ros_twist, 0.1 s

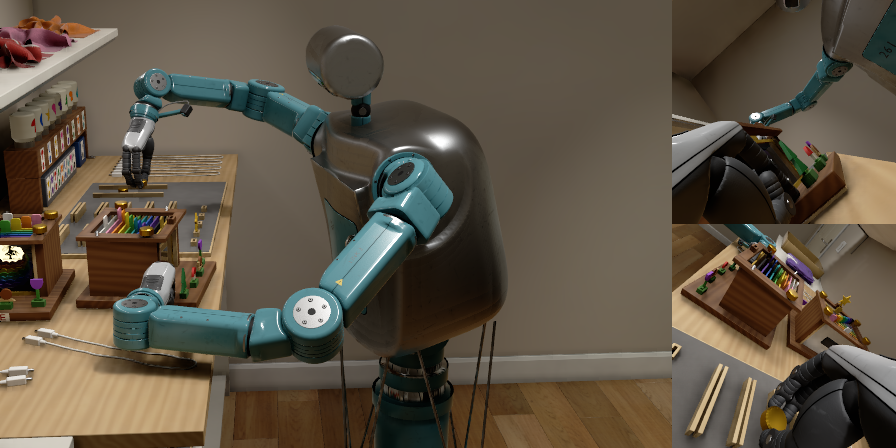R 505 -392 133, 0 0 -100, 58 81 0, 16, tips 15 31 124, 24 63 125, 7 61 125. L 512 66 28, -24 -73 -64, 20 60 -77, 0, tips 21 -44 81, 17 -51 125, 6 -44 75. Base. Camera 705 1598 638, -30 -91 -30, -95 31 1

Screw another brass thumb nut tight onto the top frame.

right_twist: {linear: {x: -0.009, y: 0.169, z: 0.042}, angular: {x: 0.02, y: -0.04, z: 0.75}}
right_gripper: {position: 0.001}
right_thumb: {thumb_x: 0.000, thumb_y: 0.000, thumb_z: 0.000}
right_index: {index_x: 0.000, index_y: 0.000, index_z: 0.000}
right_middle: {middle_x: 0.000, middle_y: 0.000, middle_z: 0.000}
left_twist: {linear: {x: 0.000, y: 0.000, z: 0.000}, angular: {x: 0.00, y: 0.00, z: 0.00}}
left_gripper: {position: 0.000}
left_thumb: {thumb_x: 0.000, thumb_y: 0.000, thumb_z: 0.000}
left_index: {index_x: 0.000, index_y: 0.000, index_z: 0.000}
left_middle: {middle_x: 0.000, middle_y: 0.000, middle_z: 0.000}
cmd_vel: {linear: {x: 0.000, y: 0.000}, angular: {z: 0.00}}
